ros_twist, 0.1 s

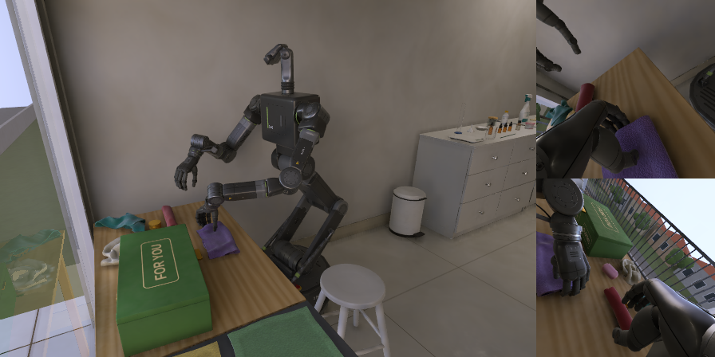R 519 -88 864, 9 5 -100, 88 46 10, 44, tips 15 17 124, 21 77 126, 4 77 125, -13 78 122, -28 80 109. L 497 82 720, 0 1 -100, -2 100 1, 44, tips 15 -17 124, 21 -76 125, 4 -77 126, -13 -74 121, -28 -75 110. Base. Camera 1001 1274 1419, -53 -77 -35, -82 57 -1

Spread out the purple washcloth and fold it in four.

right_twist: {linear: {x: 0.000, y: 0.000, z: 0.000}, angular: {x: 0.00, y: 0.00, z: 0.00}}
right_gripper: {position: 0.045}
right_thumb: {thumb_x: 0.000, thumb_y: 0.000, thumb_z: 0.000}
right_index: {index_x: 0.000, index_y: 0.000, index_z: 0.000}
right_middle: {middle_x: 0.000, middle_y: 0.000, middle_z: 0.000}
right_ring: {ring_x: 0.000, ring_y: 0.000, ring_z: 0.000}
right_little: {little_x: 0.000, little_y: 0.000, little_z: 0.000}
left_twist: {linear: {x: 0.000, y: 0.000, z: 0.000}, angular: {x: 0.00, y: 0.00, z: 0.00}}
left_gripper: {position: 0.015}
left_thumb: {thumb_x: 0.010, thumb_y: -0.039, thumb_z: -0.020}
left_index: {index_x: 0.000, index_y: 0.028, index_z: -0.011}
left_middle: {middle_x: 0.000, middle_y: 0.009, middle_z: -0.008}
left_ring: {ring_x: 0.000, ring_y: 0.000, ring_z: 0.000}
left_little: {little_x: 0.000, little_y: 0.000, little_z: 0.000}
cmd_vel: {linear: {x: 0.000, y: 0.000}, angular: {z: 0.00}}
